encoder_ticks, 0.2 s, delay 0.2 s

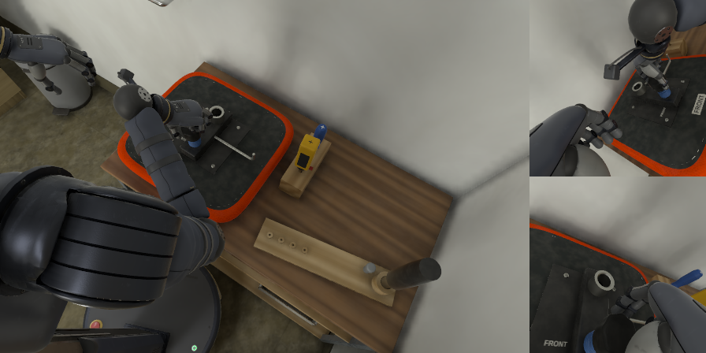R joints 13 6 -38 107 -25 -106 73, 464 -117 170, 0 0 -100, 71 -71 0, 55, tips 14 11 124, 24 82 125, 6 82 125, -9 40 64, -22 39 58. L joints 21 39 -23 125 60 -77 -11, 441 132 299, 6 -9 -99, -54 84 -10, 61, tips 15 -9 125, 21 -85 126, 4 -85 125, -12 -86 122, -27 -88 109. Torso joints 838. Base. Camera 22 -361 902, 43 3 -90, 19 -98 6
2193,2112,1620,3266,1758,836,2880,55,14,11,124,24,82,125,6,82,125,-9,40,64,-22,39,58,2283,2494,1783,3473,2732,1169,1922,61,15,-9,125,21,-85,126,4,-85,125,-12,-86,122,-27,-88,109,838,0,0,2048

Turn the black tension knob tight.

2201,2349,1590,3371,2107,1140,2531,56,14,11,124,24,82,125,6,81,125,-10,41,66,-22,39,59,2282,2495,1784,3471,2733,1170,1919,61,15,-9,125,21,-86,126,4,-85,125,-12,-86,122,-27,-88,109,839,0,0,2048
